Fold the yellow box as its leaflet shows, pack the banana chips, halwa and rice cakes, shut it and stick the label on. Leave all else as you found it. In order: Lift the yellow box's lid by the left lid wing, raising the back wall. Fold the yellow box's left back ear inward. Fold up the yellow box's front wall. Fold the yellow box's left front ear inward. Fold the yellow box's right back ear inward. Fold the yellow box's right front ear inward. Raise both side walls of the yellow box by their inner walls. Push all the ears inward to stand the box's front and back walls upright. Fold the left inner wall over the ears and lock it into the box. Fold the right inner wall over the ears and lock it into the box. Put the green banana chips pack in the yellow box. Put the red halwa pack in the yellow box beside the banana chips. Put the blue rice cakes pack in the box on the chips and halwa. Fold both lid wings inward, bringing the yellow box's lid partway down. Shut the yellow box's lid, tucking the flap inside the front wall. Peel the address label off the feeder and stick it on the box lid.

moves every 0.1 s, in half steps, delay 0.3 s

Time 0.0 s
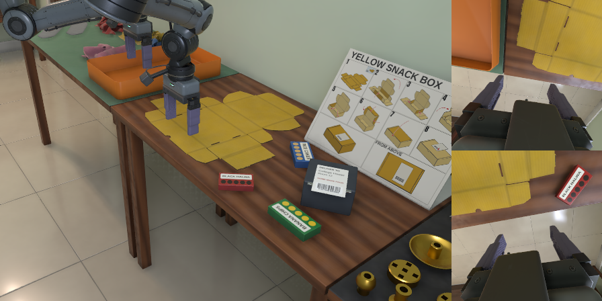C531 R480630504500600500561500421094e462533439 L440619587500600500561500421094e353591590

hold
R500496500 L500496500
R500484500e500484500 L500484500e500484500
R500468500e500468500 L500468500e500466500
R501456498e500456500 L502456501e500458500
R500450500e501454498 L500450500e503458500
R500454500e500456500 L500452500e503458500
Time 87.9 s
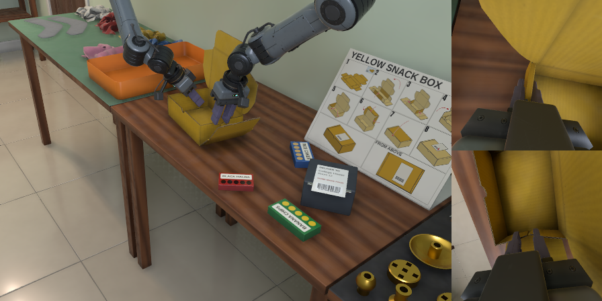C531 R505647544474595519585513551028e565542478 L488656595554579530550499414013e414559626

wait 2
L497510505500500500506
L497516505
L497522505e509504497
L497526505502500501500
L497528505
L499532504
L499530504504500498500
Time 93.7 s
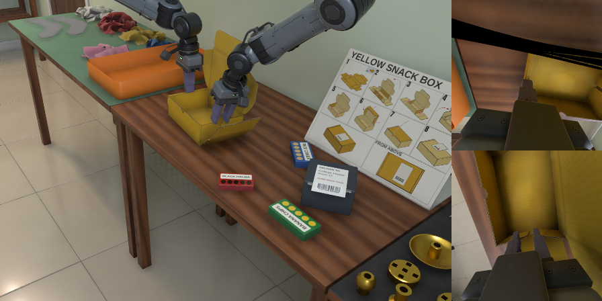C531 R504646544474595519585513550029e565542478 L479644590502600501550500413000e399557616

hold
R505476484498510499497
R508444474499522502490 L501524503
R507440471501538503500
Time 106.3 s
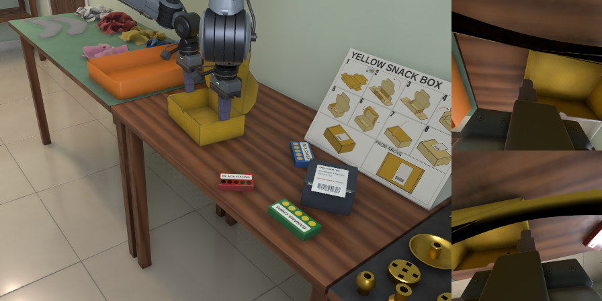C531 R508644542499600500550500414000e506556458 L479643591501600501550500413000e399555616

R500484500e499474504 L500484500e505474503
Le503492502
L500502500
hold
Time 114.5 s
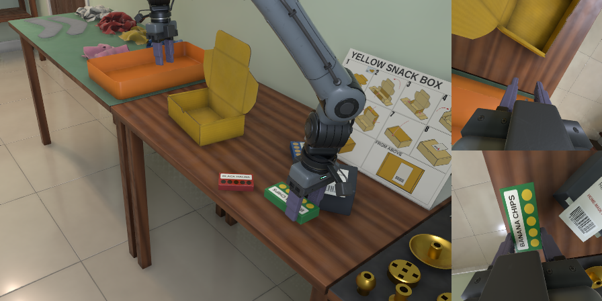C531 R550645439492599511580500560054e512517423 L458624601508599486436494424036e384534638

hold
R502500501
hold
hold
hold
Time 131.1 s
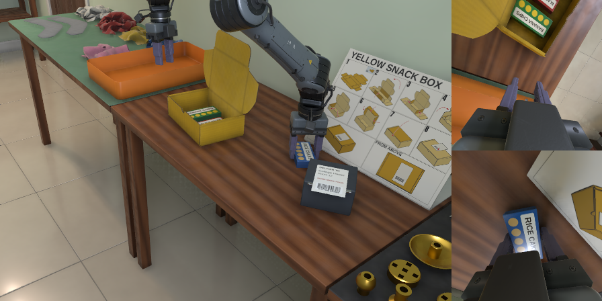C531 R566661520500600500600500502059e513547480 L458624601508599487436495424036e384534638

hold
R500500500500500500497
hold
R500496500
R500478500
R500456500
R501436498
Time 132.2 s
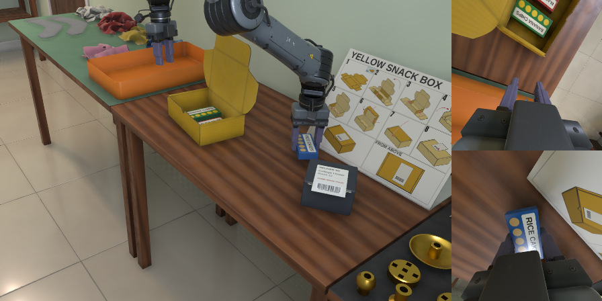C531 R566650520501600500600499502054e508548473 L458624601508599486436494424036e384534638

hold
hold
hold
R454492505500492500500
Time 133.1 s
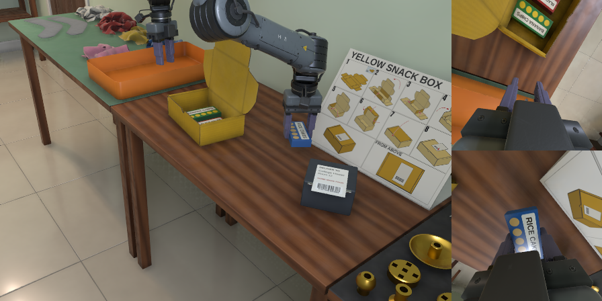C531 R556644521500600500600500507054e501550468 L458624601508599487436495424036e384534638

R399486519499482502500
R407488534502482501500
R417492553502482501500
R428496570500482500500
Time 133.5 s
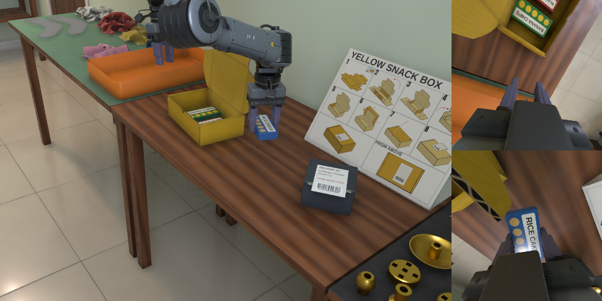C531 R532640523500600500598500521054e488550458 L458624601508599486436494424036e384534638

R433498582500480500500
R434498585500480500500
R434500585500482500500
R436502586500484500500
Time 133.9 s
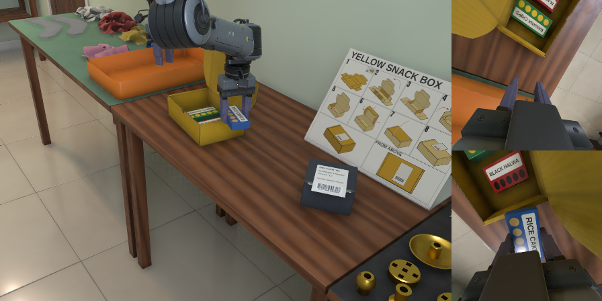C531 R512638536500600500593500537054e486551461 L458624601508599487436495424036e384534638

R442514582502488501500
R450526576501492503500
R468544555
R484556534500500500500
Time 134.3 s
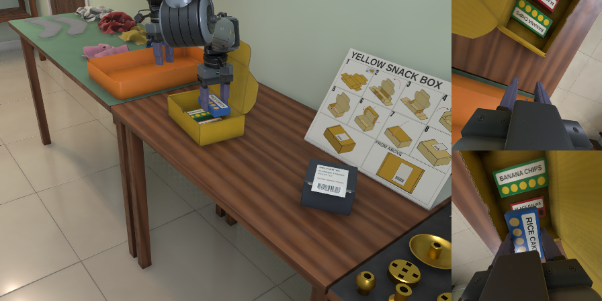C531 R499639553501600500588500548054e488553471 L458624601508599487436495424036e384534638

R496556512
R499548502500500500513
R500528500
hold
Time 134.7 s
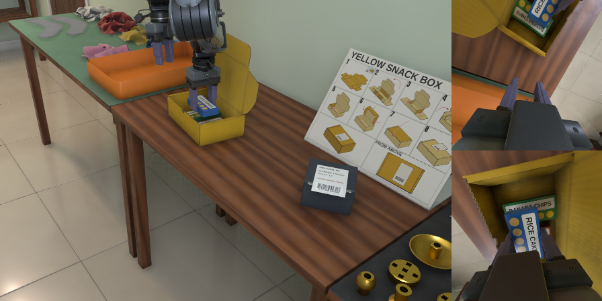C531 R491648565500600500586500551054e490554485 L458624601508599487436495424036e384534638

R500502500
hold
hold
R500492500
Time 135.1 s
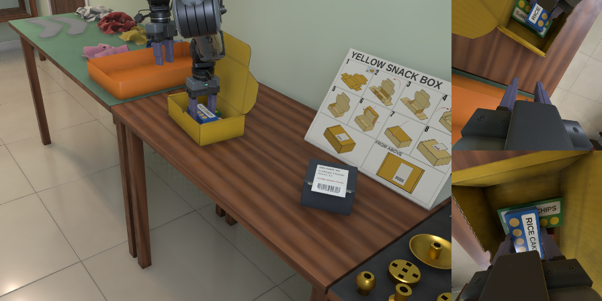C531 R491655566500600500586500551060e491554489 L458624601508599487436495424036e384534638

R501458498
R502426492500500500509
R508426472
R517440452500500500506
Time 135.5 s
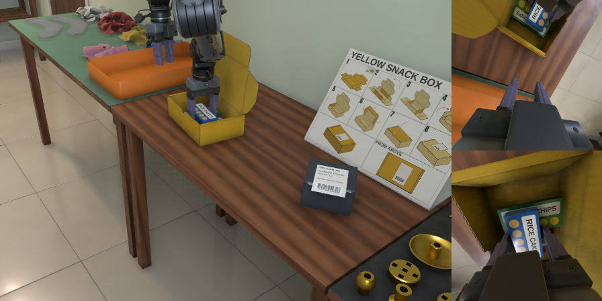C531 R491654566500600500586500551067e491554489 L458624601508599487436495424036e384534638

R534456437501500503500
R547468430503500506497
R557472428505500507497
R562472431504500509497
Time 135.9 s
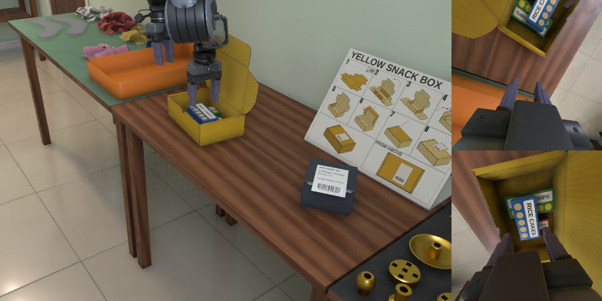C531 R494638559499600500586500551068e486554474 L458624601508599486436494424036e384534638

R564472435504500509500
R564472436504502509500e439506529 L506498506500502500500
R564472435504502509500e446508559 L531498528497520501500
R563474441502500508497e463508594 L558498552496540503500
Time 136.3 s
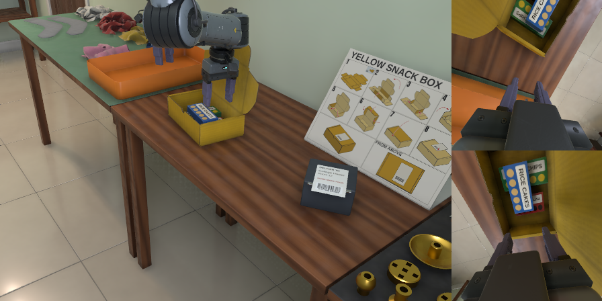C531 R506631543493600504586504551064e476553467 L458624601508599486436494424036e384534638

R570478463502500505500e476502625 L580496563496542503500
R567486486502500505497e496496627 L584498559496536503500
R562496520502500505500e529496577 L585502548498522504500
R567500545499500502497e552500526 L589504537499510502500
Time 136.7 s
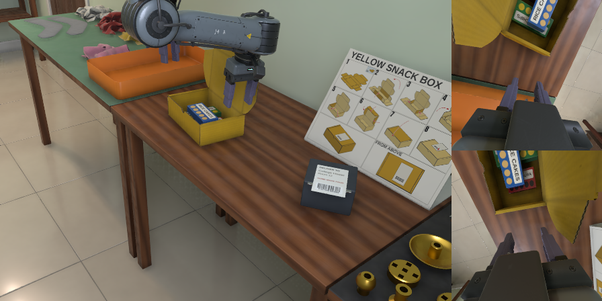C531 R519626531487599508586507550057e468555478 L464624607505599484425493434036e392536641

R550498534e540500506 L562502520
R518500514498500499497e516498500
R496502503500500500500 L496502500
R497500501500500500497
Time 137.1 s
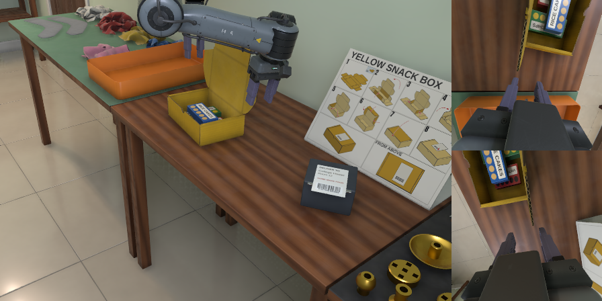C531 R533624533484598509586509551051e473555496 L484624618500598481414490449036e413538642

hold
R501498503500500500497
hold
R500500500500500500497
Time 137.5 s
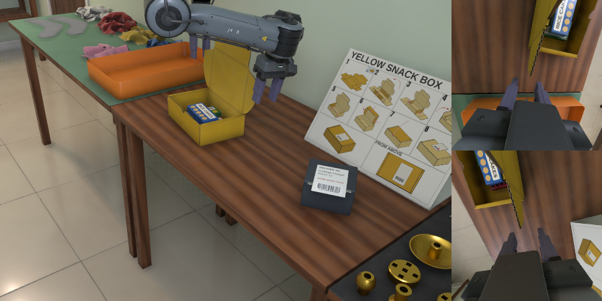C531 R535624535484598508586510550045e474555496 L486624618500598482414490450036e416539642

L499500502
R500500500500500500497
hold
hold
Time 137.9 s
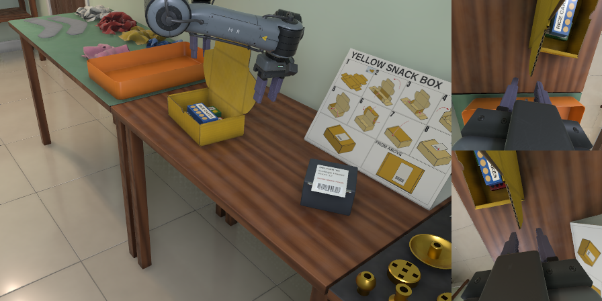C531 R536624535484598508586510551039e474555497 L486624619500598482414490450036e416539642

R488500518501502498493 L510500481500500500493
R476500537501506498500 L523500462
R471500541500506500493 L527500453
R474500540500506500500 L524500459
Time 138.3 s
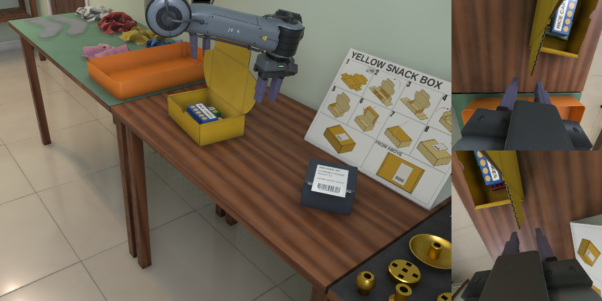C531 R536624535484598508586510550036e474555496 L486624619500598482414490450036e416538642

R486500526500504500493 L513500475500500500493
R495500509
R499500502500500500494 L501500498500500500493
hold
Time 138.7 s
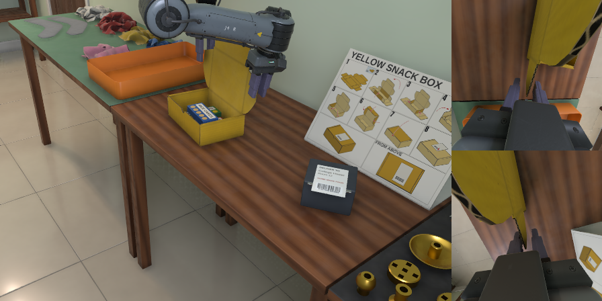C531 R530624544485598509588509547022e473555494 L491624610500598482414490450029e421541638

R500500500500500500497 L500500500500500500494
hold
L500500500500500500497
hold
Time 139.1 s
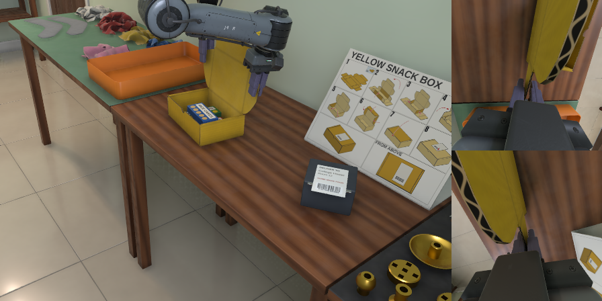C531 R529624545485598509588509546009e473555494 L492624609500598482414490449015e422541637

R502500501500500500497 L500500500
R500500500500504500500 L498500499501496498500
R492500498499526497500 L494500494503474499497
R482500495497550496500 L487498486504450502500
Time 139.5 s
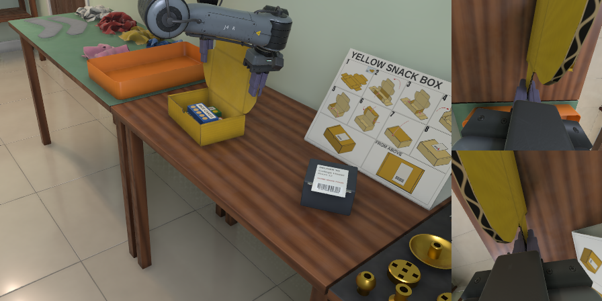C531 R529624545485598509588510547007e473555494 L492624609500598482414490449006e422541637

R476500494496560498500 L483498482505438503500
R477500497495562497500 L485498481505438503500
R477500501495562497500 L488500480505438503500
R476500503495560497500 L492498477505438503500
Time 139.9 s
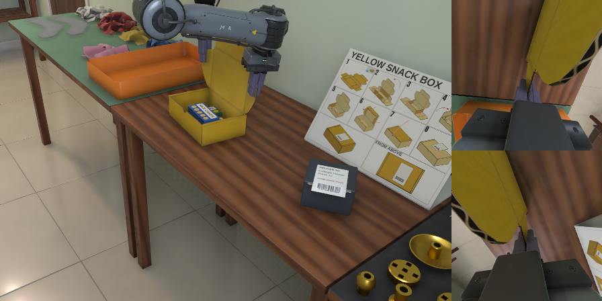C531 R528624544488599510595509529006e469555490 L490624608502599484426491434006e418542636

R475500505497560496500 L494500477505438503500
R475500505497560496500 L495500475504438500500
R475502509498560495500 L496502473505438498500
R475502509499560493500 L496502473506438497500
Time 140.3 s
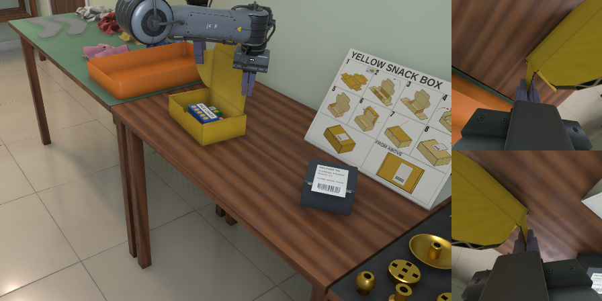C531 R523624544495599511598507483006e464554479 L487624604507599490464493407006e410546630

R474504511506558489500 L496504473507440490500
R472508510510554485500 L496508473508444486500e469484524
R474510506512544482500 L495510475509454482500
R478512504515532481500 L493510478510466478500
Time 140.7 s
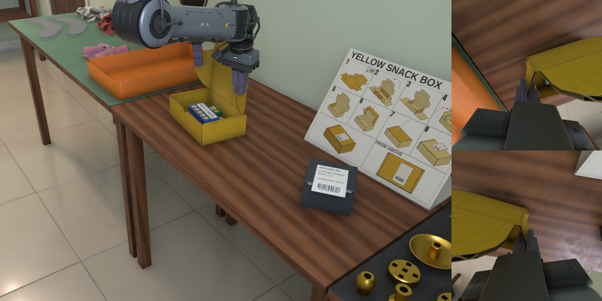C531 R518624546505599510580502441006e467553466 L486624598511599499511497401006e404549622

R478514502515524481500 L490512481511472476500
R479516500515516481500 L488514484511480476500e550474554
R482518495514508478500 L486514488511490476500e556484535
R483518493514504478500 L485516490512496477500e567492515
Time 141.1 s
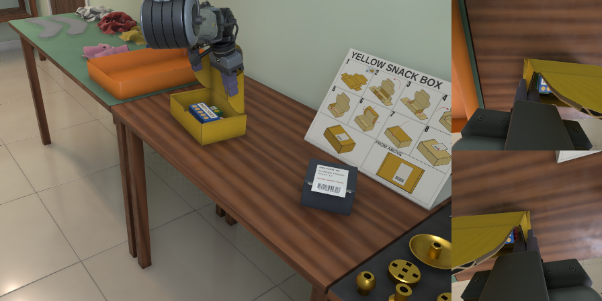C531 R513625547523596515555500417006e483549453 L485625593523597512545500410006e401543632

R485520494514502478500 L487516491513496475500e575502495
R488524493516502474500 L487520491515498472500
R486528492517500468500 L486526492520500467500
R487530491518498467500 L488528493523502465500e519546413
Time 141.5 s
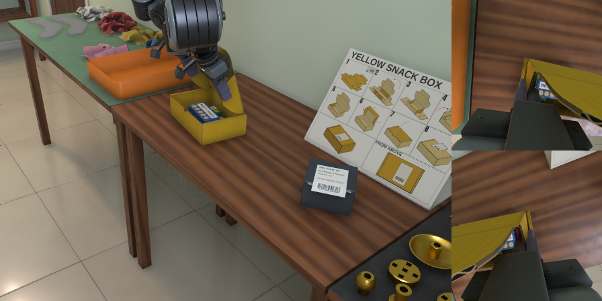C531 R509629546540589523548501412006e491548453 L482629590538590523554499416006e414539641

R487534491520498463500 L489530492525502461500e469556393
R487536491522498459500 L485532490526502460500e442554376
R486528492517498468517 L486524492522502467500e444538393
R491512495506498485500 L491510495e469516443
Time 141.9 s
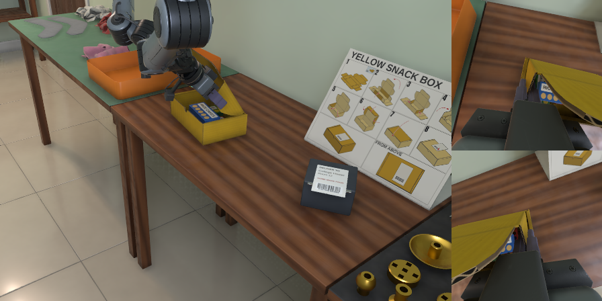C531 R506635544562570536548502413006e482551458 L479635588561571536553497415006e423549623

hold
hold
hold
L498500499501498498500
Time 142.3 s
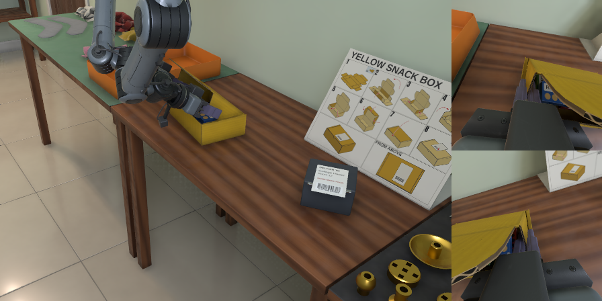C531 R503639542573553543550501413006e476553464 L476639587573553543551498414006e416553610

R482498486496500507500
R447490463487498520500 L501498498501500498500
R435484443475490530503
R459480433470478531500
